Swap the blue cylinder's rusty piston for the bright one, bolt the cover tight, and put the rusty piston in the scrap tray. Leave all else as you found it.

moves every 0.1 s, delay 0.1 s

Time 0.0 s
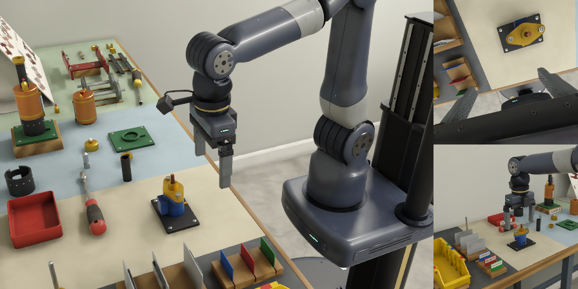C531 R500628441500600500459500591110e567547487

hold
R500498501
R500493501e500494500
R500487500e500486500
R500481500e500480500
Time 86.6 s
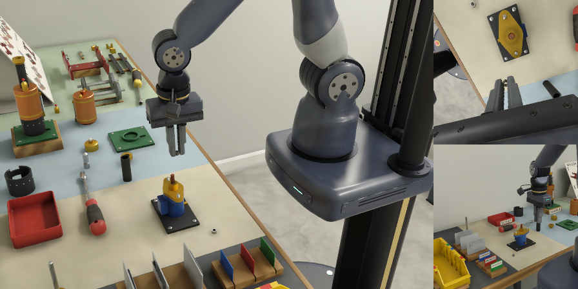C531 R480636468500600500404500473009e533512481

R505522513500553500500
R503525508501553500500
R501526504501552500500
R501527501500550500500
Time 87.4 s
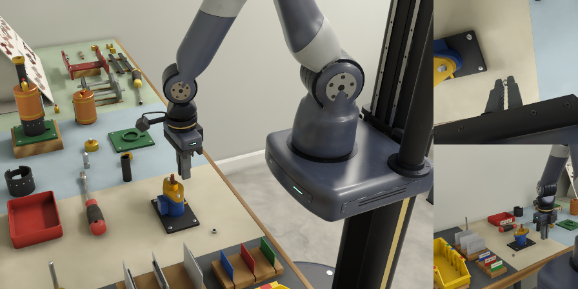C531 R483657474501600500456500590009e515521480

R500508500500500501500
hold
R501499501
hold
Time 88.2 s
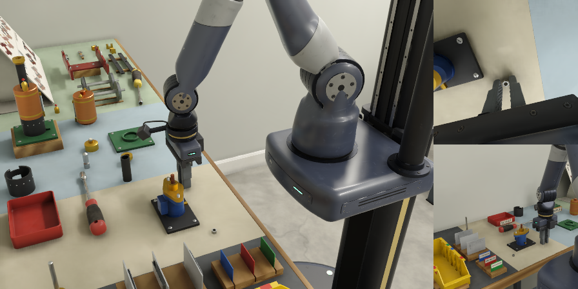C531 R482662475500600500459500591018e511524479

hold
hold
R501483501500500500510
R501465501
R501455500
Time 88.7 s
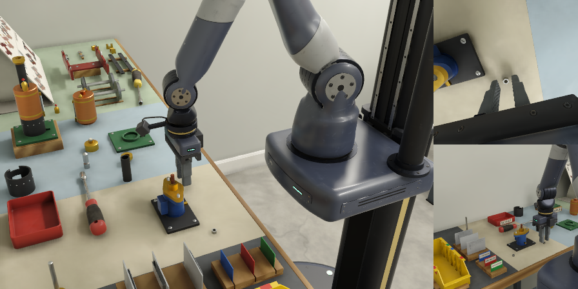C531 R482657475500600500459500591027e514522480

R500452498
R498453490
R497457481
R496471468
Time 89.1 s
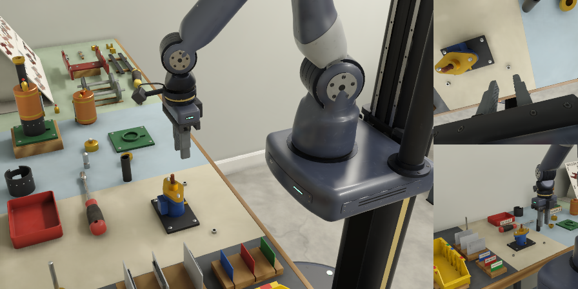C531 R482637472499600500459500591028e532512482

R494485457
R493500454
R493510457
R496522473
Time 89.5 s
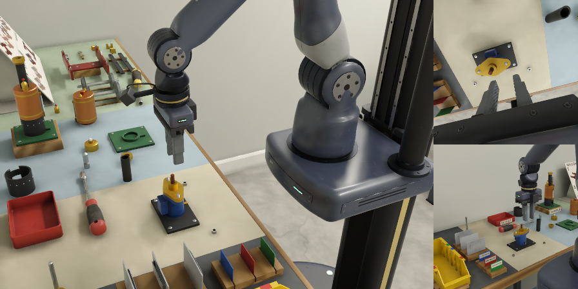C531 R480632453500600501459499591028e535512477

R498530489
R500527498
R500519500
R501509501
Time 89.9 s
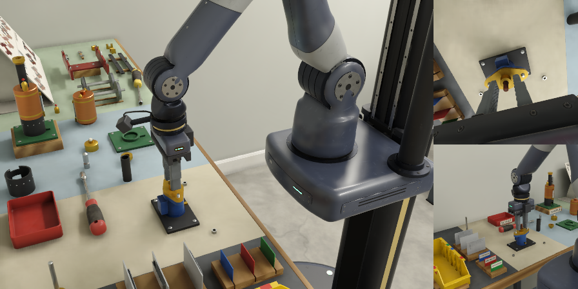C531 R479643448500600500459500591028e526516470

hold
hold
R500499501500500500472
hold
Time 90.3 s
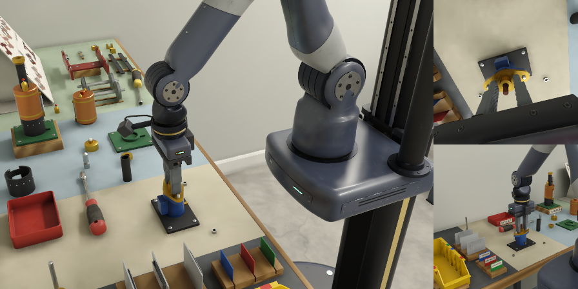C531 R479644448500600500459500591027e524517470

hold
hold
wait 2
R500490501
R500480501
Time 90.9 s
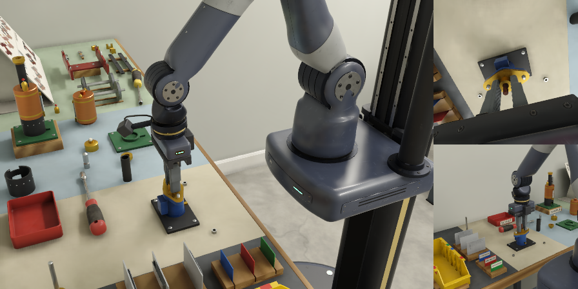C531 R479644448500600500459500591019e524517470

R500471500
R502467501
R511469505
R523478510
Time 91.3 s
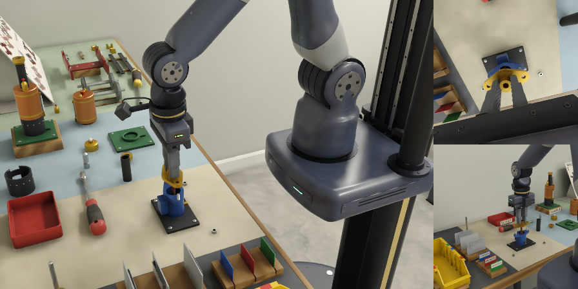C531 R479633448500600500459500591019e532513473

R534492515
R538508517
R529526513
R516540507
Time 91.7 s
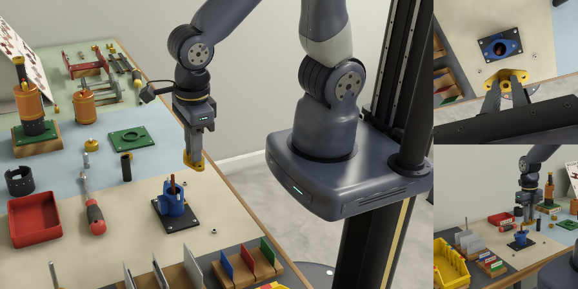C531 R492630454500600500459500591019e544509479

R507548503
R502547501
R500539501
R500529501
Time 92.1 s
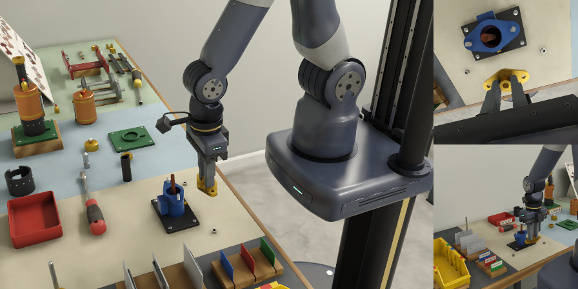C531 R496649456500600500459500591019e530514472

R500520501
R501514500
R501507500
hold
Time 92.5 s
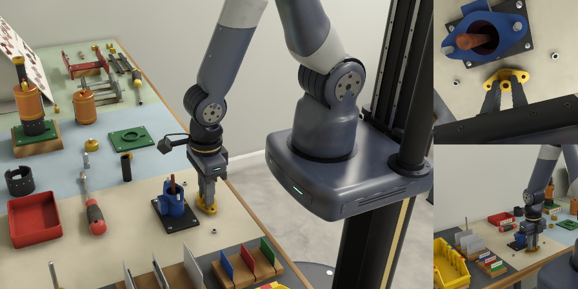C531 R496659456500600500459500591019e520520467

R500499501
hold
R500500501500500500511
hold
hold
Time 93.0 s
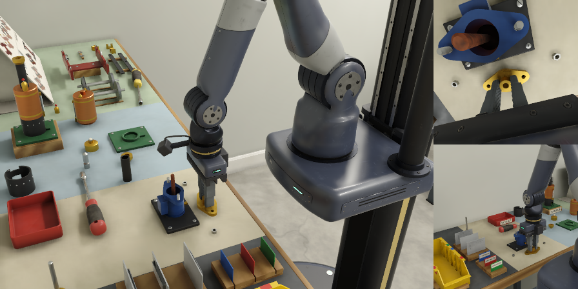C531 R496660456500600500459500591022e519521467

hold
hold
hold
R500483500500500500496
R500465500
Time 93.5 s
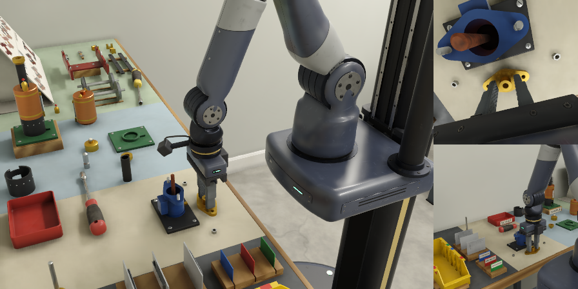C531 R496659456500600500459500591030e519521467

R500453500
R498452500
R489453496
R479459492
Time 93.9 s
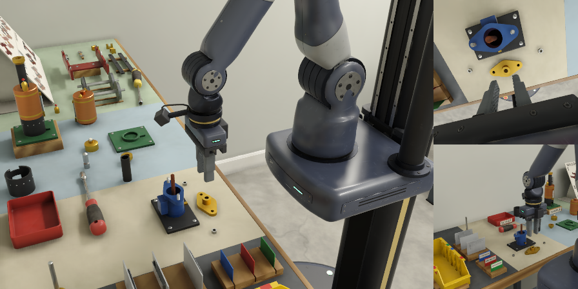C531 R495639455500600500459500591026e536512475

R467478486
R461497483
R469516487
R485527494
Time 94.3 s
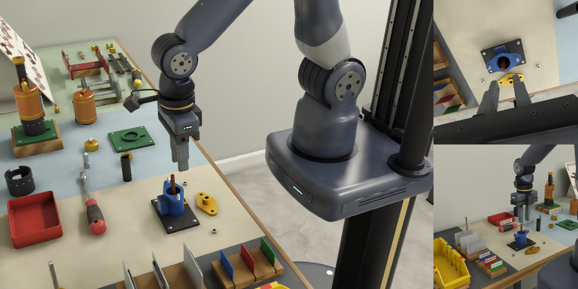C531 R481632449500600500459500591026e536512475

R495526499
R499518500
R501509501
hold
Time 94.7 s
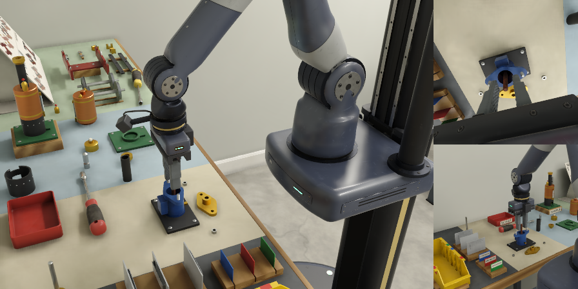C531 R479642448500600500459500591026e526516470

hold
R500499501499500500474
hold
hold
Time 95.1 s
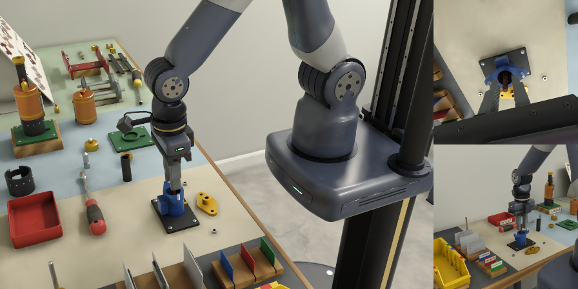C531 R479642448500600500459500591019e526517470

hold
hold
hold
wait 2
R500489500
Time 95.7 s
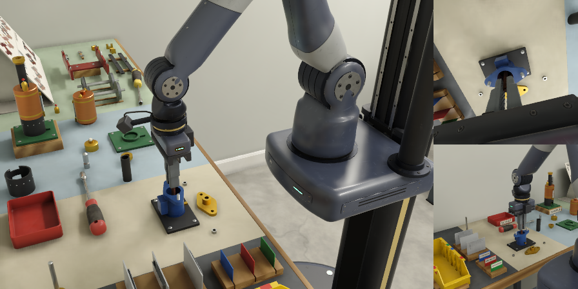C531 R479642448500600500459500591007e526517470

R500476500
R501465500
R499459500
R488462495
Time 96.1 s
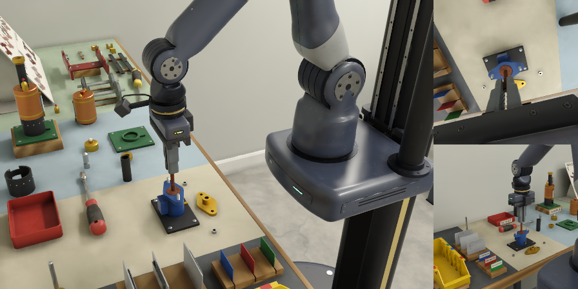C531 R479631448500600500459500591007e532513473

R475470488
R462483481
R456495478
R452500477
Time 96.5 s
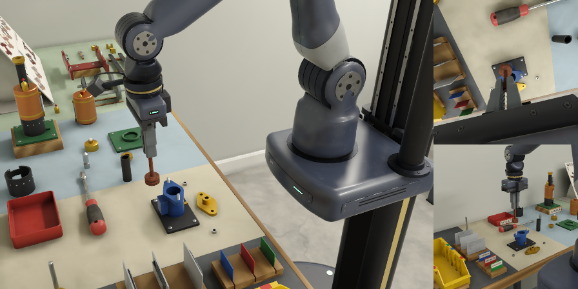C531 R467621442500600500459500591007e532514473

R451500477
R452500477
R452500476
R453499477
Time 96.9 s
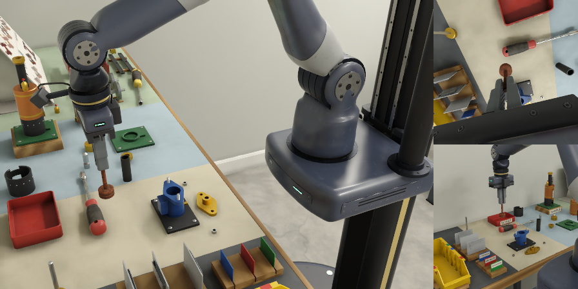C531 R446621431501600500459500591007e516523465

R453500477
R456507479
R462518482
R477532489
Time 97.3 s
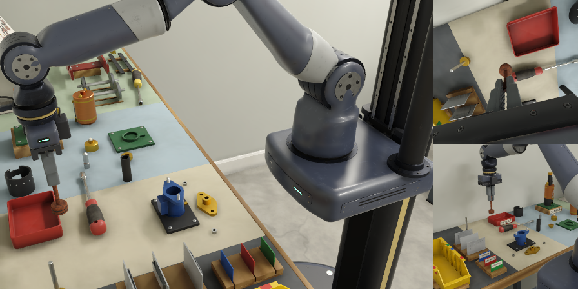C531 R426624421501600500459500591007e501538458

R492542496
R499539500
R501531501
R501520501
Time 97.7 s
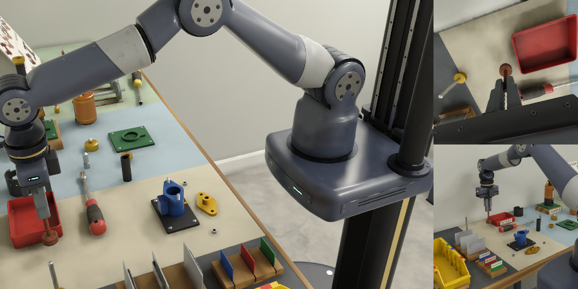C531 R422640419500600500459500591007e493550454

R501513501
R501506501
hold
hold
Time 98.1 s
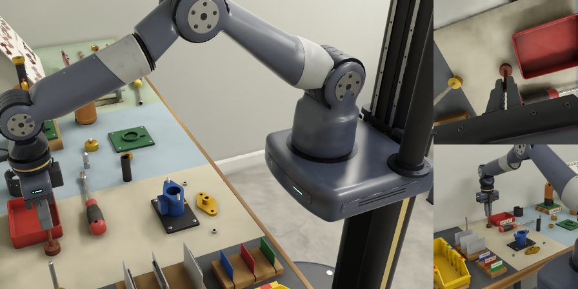C531 R422645419500600499459500591007e492553454

R501500501500500500523
hold
hold
hold
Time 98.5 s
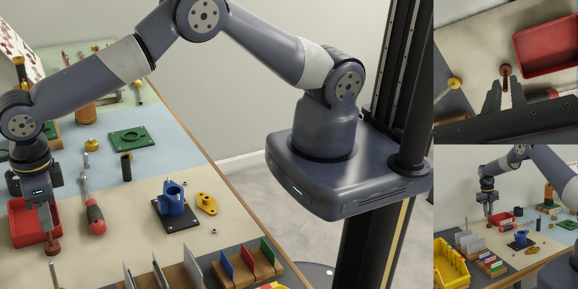C531 R422646419500600500459500591022e492553454

hold
hold
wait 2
R500485501
R501473499
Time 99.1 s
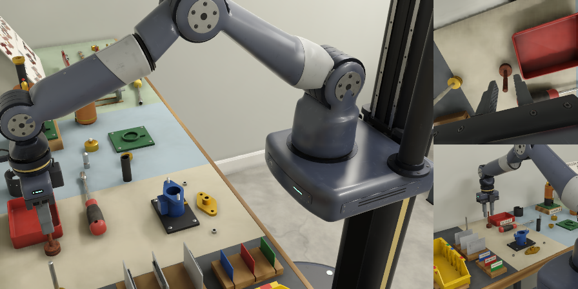C531 R422645419500600500459500591030e492553454

R505472490
R510478478
R513487469
R515495463
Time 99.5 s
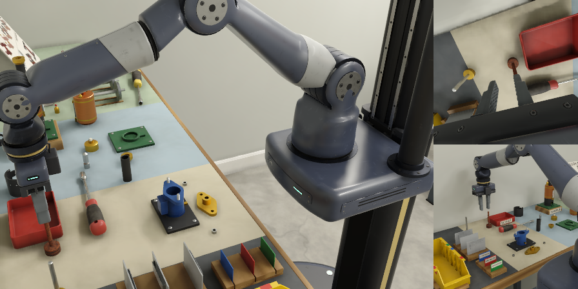C531 R425634412500600499459500591030e495549452

R516500462
R516500463
R514501467500500500500
R511503473
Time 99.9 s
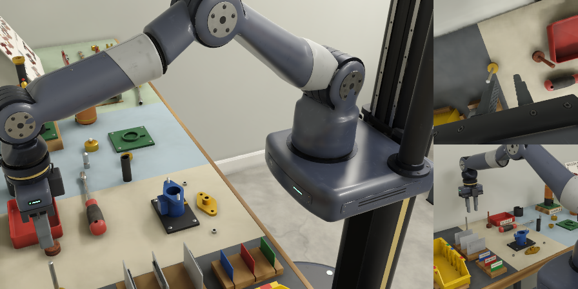C531 R432634396500600500459500591030e498551444

R506502485
hold
R501499501
hold
hold
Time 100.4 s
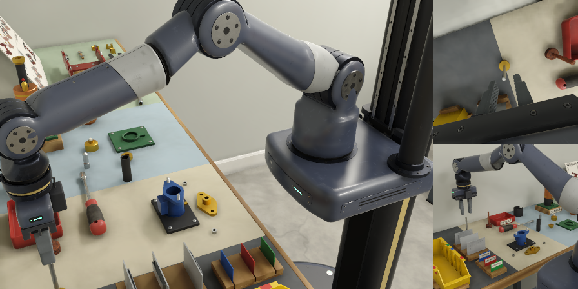C531 R434635390500600500459500591030e499554440

hold
R501512500
R502525499
R502525499
R501517500
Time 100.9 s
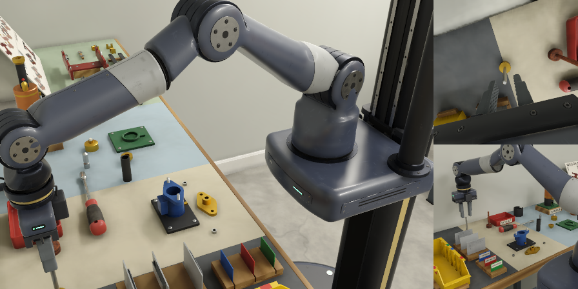C531 R434641389500600500459500591030e498556439

R501508501
hold
hold
R501499501500500500470
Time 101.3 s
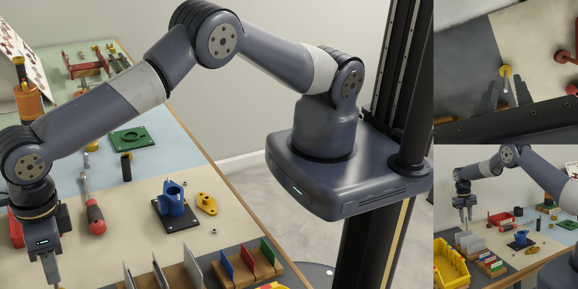C531 R434646389500600500459500591030e498558438

hold
hold
hold
hold
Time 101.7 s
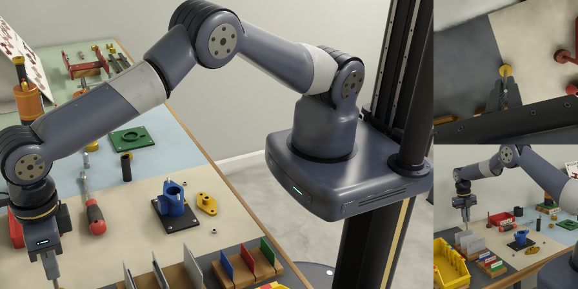C531 R435646389500600500459500591008e498558438

hold
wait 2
R505484507
R512471516
R521470527
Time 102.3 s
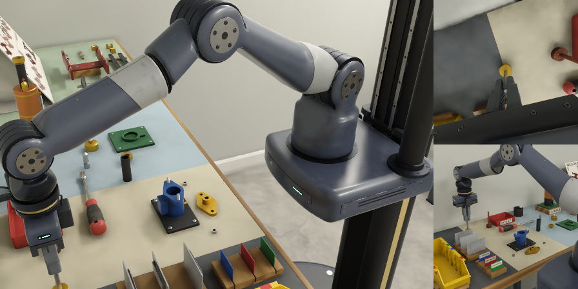C531 R436642391500600500459500591007e498556439

R528477537
R531480541
R532481542
R532482541
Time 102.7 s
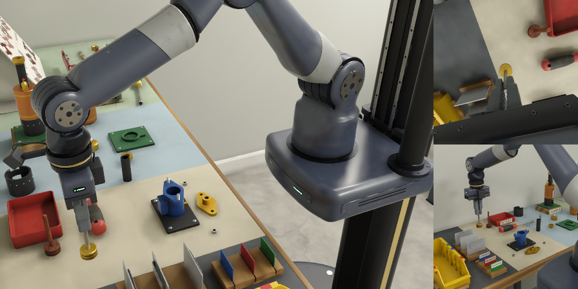C531 R447632406500600500459500591007e508537449

R531483540
R532482541
R532483541
R532486542
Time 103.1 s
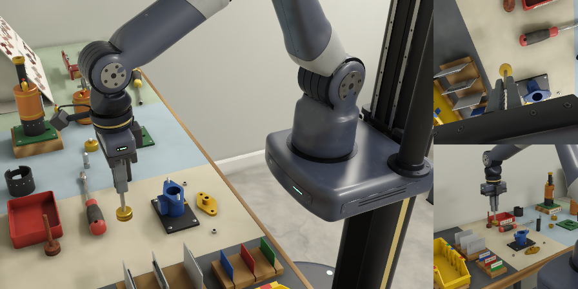C531 R461625424500600500459500591007e520522461

R532490541
R532494541
R530500538
R522508528
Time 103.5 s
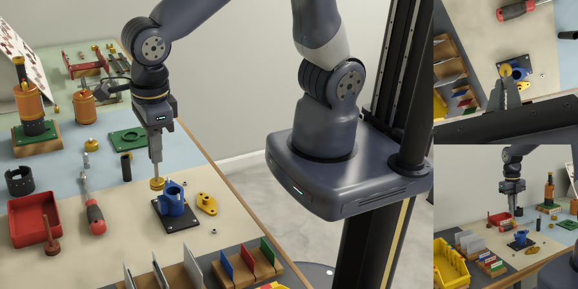C531 R474622442500600500459500591007e533513472

R513513517
R505509508
hold
R500500500
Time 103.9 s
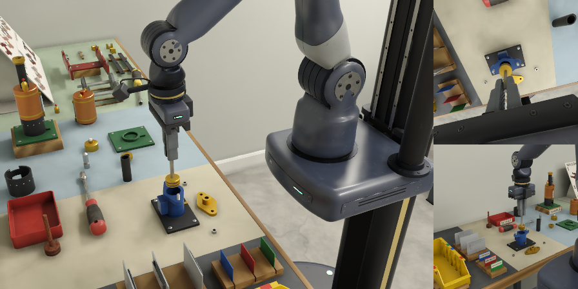C531 R479626448500600500459500591007e537511475

hold
hold
hold
R501503500
R501507500
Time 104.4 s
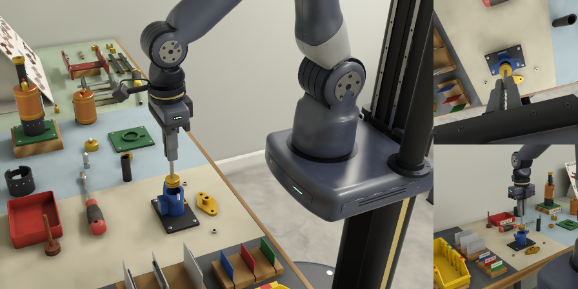C531 R479626448500600500459500591007e537511475

R501508500
R500507501
R500506501
R500507501
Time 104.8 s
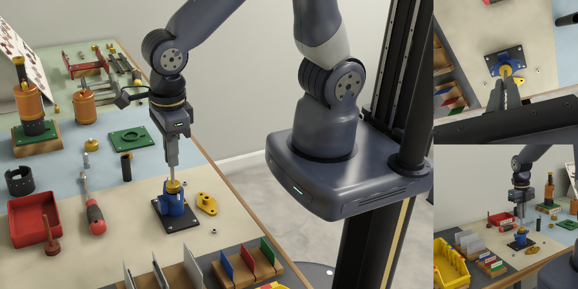C531 R479630448500600500459500591007e535512474

R500509500
R501512500
R501515501
R500517501
